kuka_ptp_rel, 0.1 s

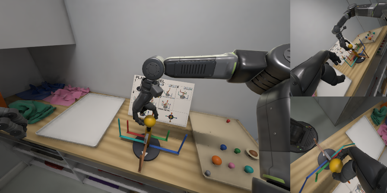R joints -34 140 56 105 126 -73 -18, 435 -186 967, -16 -44 -88, 30 83 -47, 46, tips 13 16 124, 24 77 126, 6 77 125, -10 41 57, -22 41 51. L joints 75 65 -21 124 117 -72 -6, 376 169 1078, 16 -39 -91, -33 84 -42, 42, tips 15 -18 124, 24 -75 125, 6 -75 125, -10 -40 66, -22 -39 59. Torso joints 173. Base. Head -23 23. Camera 172 -36 1275, 77 -36 -53, -38 -92 7

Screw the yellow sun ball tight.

R: PTP_REL {A1 0.80, A2 -0.34, A3 -0.88, A4 0.49, A5 -1.70, A6 0.30, A7 12.20}
R: GRIP(31.1)
L: GRIP(42.3)
